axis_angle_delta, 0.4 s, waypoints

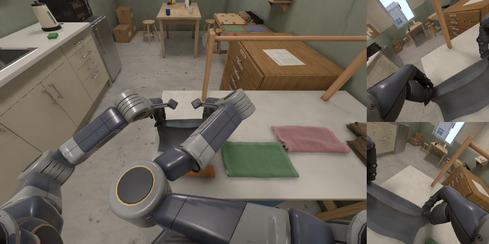R 534 -94 971, 10 16 -98, 99 1 10, 0, tips 17 38 124, 22 51 126, 8 54 126, -13 47 121, -27 48 110. L 532 90 970, 11 -16 -98, -99 0 -11, 0, tips 17 -38 124, 22 -53 126, 3 -52 125, -12 -47 121, -28 -49 109. Base. Head 0 48. Camera 113 1 1416, 67 0 -74, 0 -100 0

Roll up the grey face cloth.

right position: 4.1 0.0 -3.9; rotation: -0.02 -1.00 0.03 2.3; gripper: 0.0; thumb: 0.5 4.3 -2.6; index: -0.4 -2.6 -1.3; middle: -0.3 -1.3 -0.7; ring: 0.0 0.0 0.0; little: 0.0 0.0 0.0
left position: 4.2 0.0 -3.8; rotation: 0.00 -1.00 -0.01 2.0; thumb: 0.4 -4.2 -2.5; index: -0.3 2.8 -1.4; middle: 0.1 1.0 -0.5; ring: 0.0 0.0 0.0; little: 0.0 -0.1 0.0
base: 0.0 0.0 0.0
head: 0.1 0.0
